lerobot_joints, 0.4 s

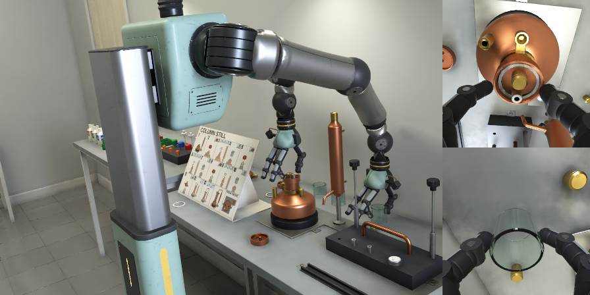R joints 75 12 -125 46 -53 15 -35, 612 -191 34, -4 1 -100, -98 21 4, 48, tips 0 -34 145, 23 102 129, 0 32 146, -23 102 129. L joints 90 10 -113 105 -67 -6 4, 419 6 182, 1 -1 -100, 100 0 1, 49, tips 0 34 145, 23 -92 137, 0 -33 147, -23 -94 136. Torso joints 839. Base. Camera -519 -1119 674, 50 83 -26, 83 -54 -11
{"right_j1.pos": 75.0, "right_j2.pos": 11.8, "right_j3.pos": -124.6, "right_j4.pos": 46.3, "right_j5.pos": -52.7, "right_j6.pos": 15.0, "right_j7.pos": -34.6, "right_grip.pos": 38, "right_thumb_x.pos": 0.0, "right_thumb_y.pos": -34.1, "right_thumb_z.pos": 145.2, "right_index_x.pos": 23.0, "right_index_y.pos": 102.5, "right_index_z.pos": 129.1, "right_middle_x.pos": 0.0, "right_middle_y.pos": 31.8, "right_middle_z.pos": 146.4, "right_ring_x.pos": -23.0, "right_ring_y.pos": 102.4, "right_ring_z.pos": 129.4, "left_j1.pos": 90.1, "left_j2.pos": 10.3, "left_j3.pos": -112.8, "left_j4.pos": 105.2, "left_j5.pos": -67.5, "left_j6.pos": -6.3, "left_j7.pos": 3.8, "left_grip.pos": 39, "left_thumb_x.pos": 0.0, "left_thumb_y.pos": 34.4, "left_thumb_z.pos": 145.0, "left_index_x.pos": 23.0, "left_index_y.pos": -92.4, "left_index_z.pos": 137.0, "left_middle_x.pos": 0.0, "left_middle_y.pos": -32.7, "left_middle_z.pos": 146.6, "left_ring_x.pos": -23.0, "left_ring_y.pos": -94.1, "left_ring_z.pos": 136.0, "t1.pos": 838.9, "forward.pos": 0.0, "left.pos": 0.0, "turn_left.pos": 0.0}

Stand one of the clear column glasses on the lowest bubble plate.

{"right_j1.pos": 75.0, "right_j2.pos": 11.8, "right_j3.pos": -124.6, "right_j4.pos": 46.4, "right_j5.pos": -52.7, "right_j6.pos": 15.0, "right_j7.pos": -34.5, "right_grip.pos": 24, "right_thumb_x.pos": 0.0, "right_thumb_y.pos": -24.9, "right_thumb_z.pos": 142.9, "right_index_x.pos": 23.0, "right_index_y.pos": 98.0, "right_index_z.pos": 132.6, "right_middle_x.pos": 0.0, "right_middle_y.pos": 19.7, "right_middle_z.pos": 143.7, "right_ring_x.pos": -23.0, "right_ring_y.pos": 97.9, "right_ring_z.pos": 132.9, "left_j1.pos": 91.1, "left_j2.pos": 10.7, "left_j3.pos": -111.8, "left_j4.pos": 106.5, "left_j5.pos": -68.5, "left_j6.pos": -5.5, "left_j7.pos": 4.8, "left_grip.pos": 53, "left_thumb_x.pos": 0.0, "left_thumb_y.pos": 42.8, "left_thumb_z.pos": 145.3, "left_index_x.pos": 23.0, "left_index_y.pos": -101.6, "left_index_z.pos": 129.6, "left_middle_x.pos": 0.0, "left_middle_y.pos": -41.0, "left_middle_z.pos": 146.6, "left_ring_x.pos": -23.0, "left_ring_y.pos": -102.6, "left_ring_z.pos": 128.9, "t1.pos": 838.9, "forward.pos": 0.2, "left.pos": 0.0, "turn_left.pos": 0.0}
